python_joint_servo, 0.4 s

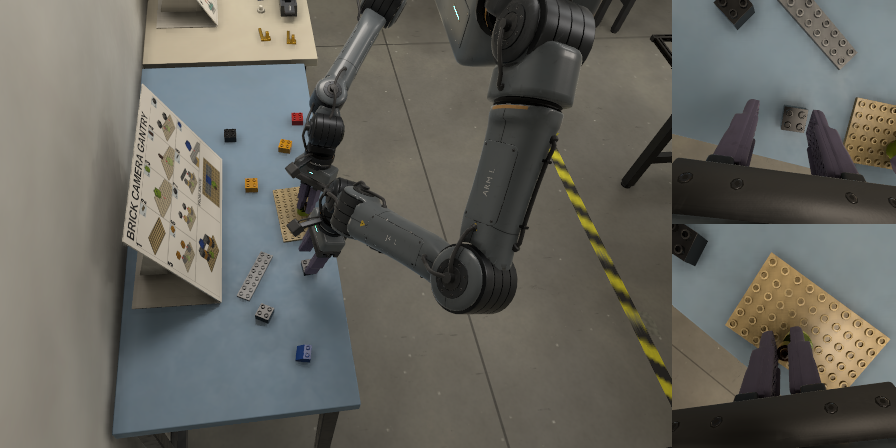R joints 11 18 -63 87 -23 -54 -145, 318 30 47, 20 27 -94, 79 -61 -1, 15. L joints 19 48 -74 107 -24 -61 -73, 326 203 83, 33 5 -94, 15 -99 0, 48. Torso joints 642. Base. Camera 414 840 1127, -12 -57 -82, -99 11 7
right.servo_j([0.189, 0.310, -1.095, 1.519, -0.405, -0.936, -2.527])
right.gripper.move(0.015)
left.servo_j([0.326, 0.839, -1.284, 1.871, -0.413, -1.060, -1.267])
left.gripper.move(0.048)
torso.move(0.642)
base.move(0.000, 0.000, 0.000)

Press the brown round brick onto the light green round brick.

right.servo_j([0.190, 0.310, -1.097, 1.517, -0.404, -0.935, -2.527])
right.gripper.move(0.027)
left.servo_j([0.349, 0.758, -1.378, 1.739, -0.277, -1.022, -1.339])
